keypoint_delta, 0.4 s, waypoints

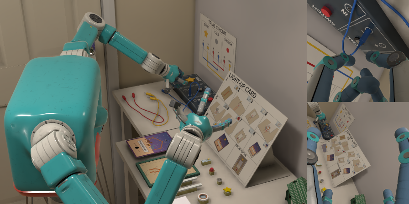R 123 727 1199, 30 11 95, 94 12 -31, 126, tips 0 -73 123, 72 0 123, 0 72 123, -72 0 123. L 115 1049 2030, 66 62 43, -57 78 -25, 0, tips 0 25 123, 15 0 123, 0 17 79, -15 0 123. Base. Camera 1159, -1 50 87, 100 2 0

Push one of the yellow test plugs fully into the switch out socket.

R500500500 L480463524476532466484538463t500500500i500500500m500500501r500500500
